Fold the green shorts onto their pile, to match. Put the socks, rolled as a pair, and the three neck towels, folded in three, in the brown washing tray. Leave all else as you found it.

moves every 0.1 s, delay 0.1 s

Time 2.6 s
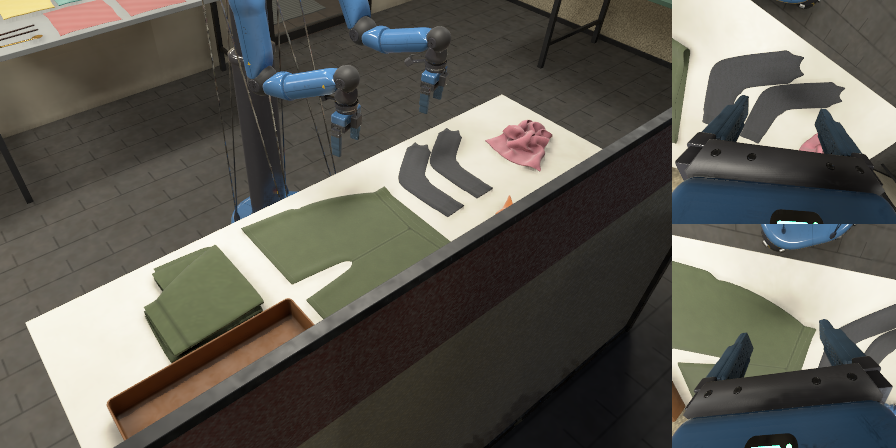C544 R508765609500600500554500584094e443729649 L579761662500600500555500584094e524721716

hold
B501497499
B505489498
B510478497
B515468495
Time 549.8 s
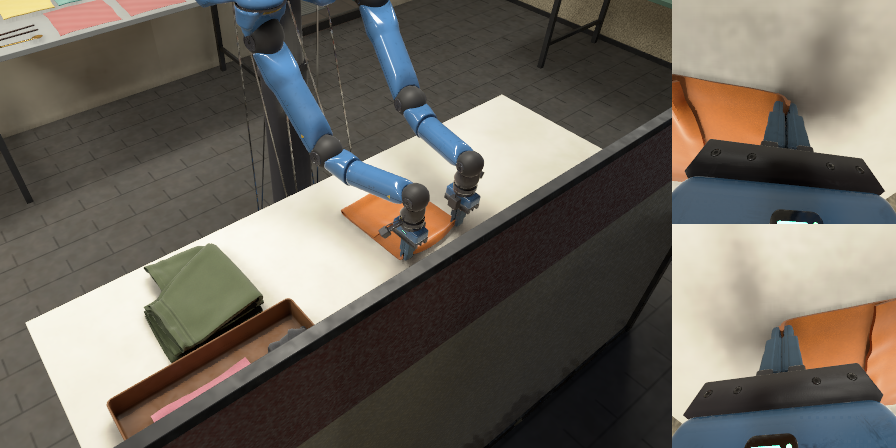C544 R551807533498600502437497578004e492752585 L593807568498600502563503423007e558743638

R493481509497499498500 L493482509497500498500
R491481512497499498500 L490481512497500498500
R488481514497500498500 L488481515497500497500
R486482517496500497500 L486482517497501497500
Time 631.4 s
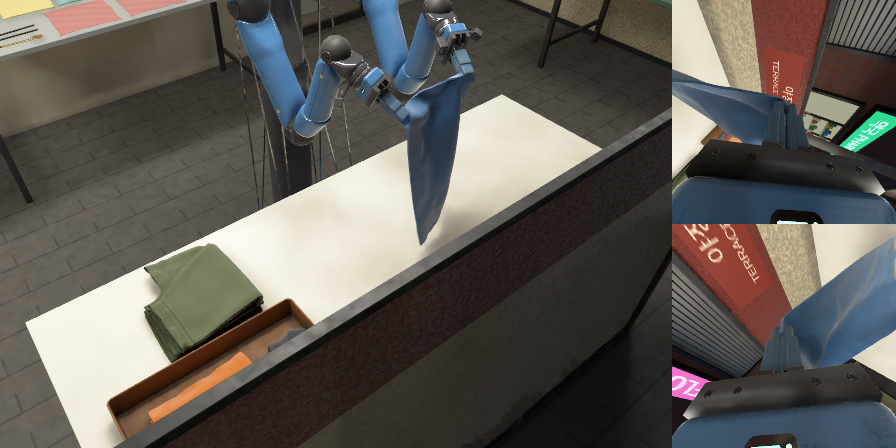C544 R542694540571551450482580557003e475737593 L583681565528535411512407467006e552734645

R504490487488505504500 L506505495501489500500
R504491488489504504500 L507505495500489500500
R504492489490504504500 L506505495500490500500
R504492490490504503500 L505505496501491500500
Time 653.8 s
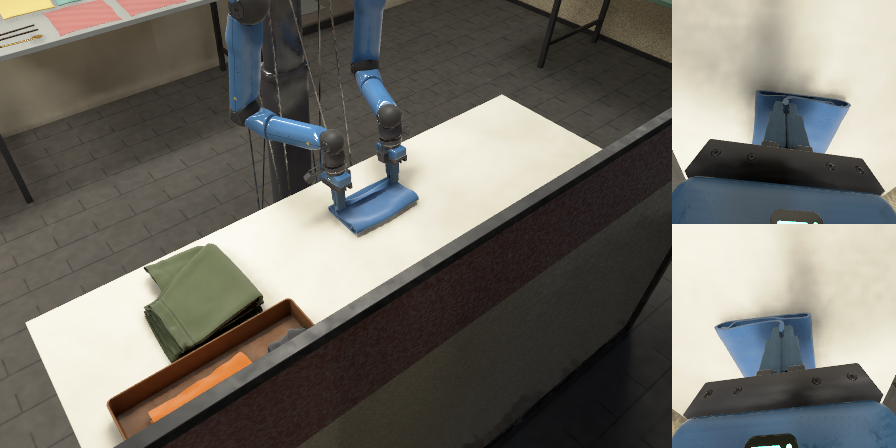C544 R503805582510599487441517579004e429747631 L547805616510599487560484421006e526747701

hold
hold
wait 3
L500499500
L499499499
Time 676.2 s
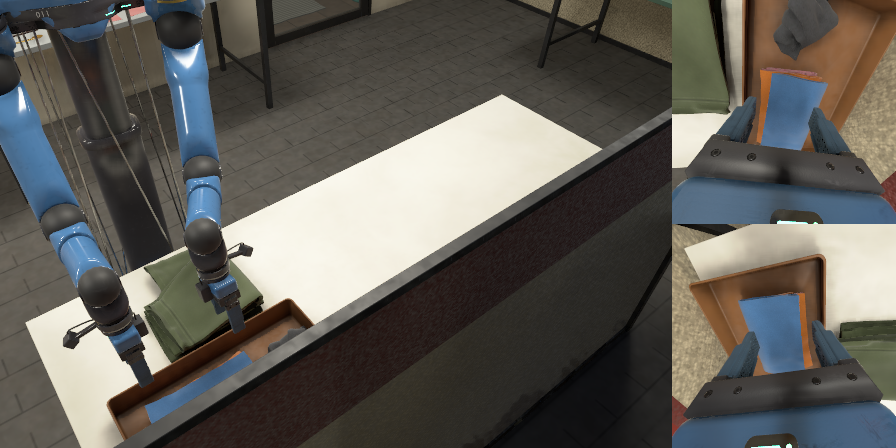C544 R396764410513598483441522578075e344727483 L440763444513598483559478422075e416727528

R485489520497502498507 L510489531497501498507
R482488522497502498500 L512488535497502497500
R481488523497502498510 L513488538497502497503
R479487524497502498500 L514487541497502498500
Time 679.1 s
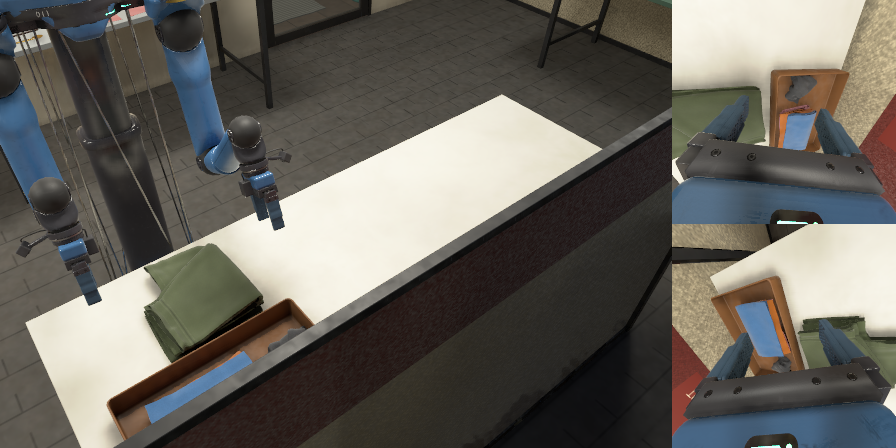C544 R367744446522591463454542578093e321746515 L460744501522590463546457422094e414746570

hold
hold
hold
hold
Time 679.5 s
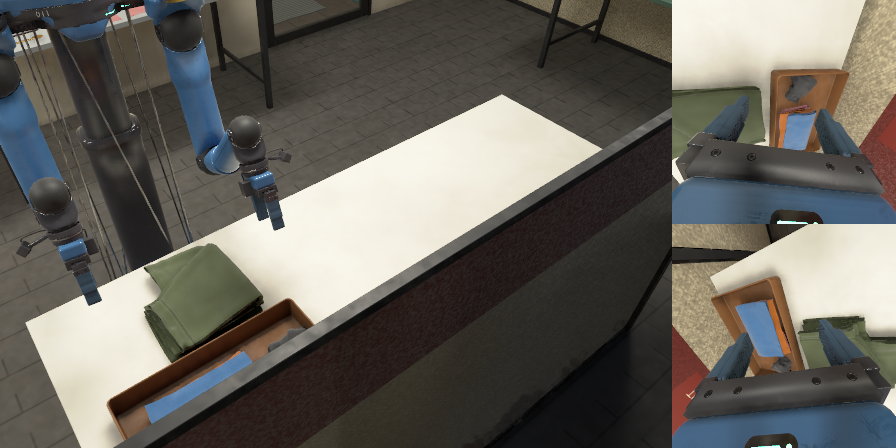C544 R367744446522591463454542578093e321746515 L460744501522590463546457422094e414746570

done
